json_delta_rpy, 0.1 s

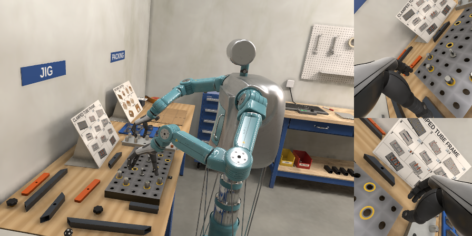R 545 -200 117, 0 0 -100, 100 -7 0, 31, tips 15 24 125, 24 70 125, 7 70 126. L 462 299 168, 0 0 -100, -94 34 0, 96, tips 15 12 123, 21 -106 124, 4 -106 125. Base. Camera 372 1307 733, -3 -95 -30, -100 0 10

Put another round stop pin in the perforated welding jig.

{"base": {"forward": 0.4, "left": -14.3, "turn_left": 1.0}}
